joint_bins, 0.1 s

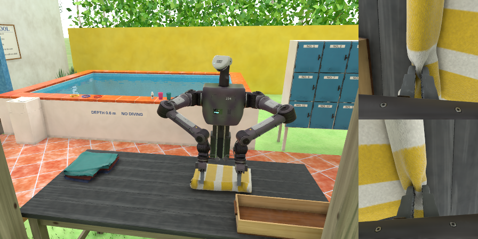R joints 90 30 -117 102 -57 -23 69, 495 -110 54, 31 0 -95, 95 0 31, 12. L joints 91 30 -118 105 -57 -24 71, 484 110 54, 32 0 -95, -95 0 -32, 9. Torso joints 765. Base. Camera 1750 -44 898, -93 -15 -34, -16 99 -1

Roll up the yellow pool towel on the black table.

126 129 124 138 132 109 132 21 126 130 124 137 134 110 130 17 128 128 128 128
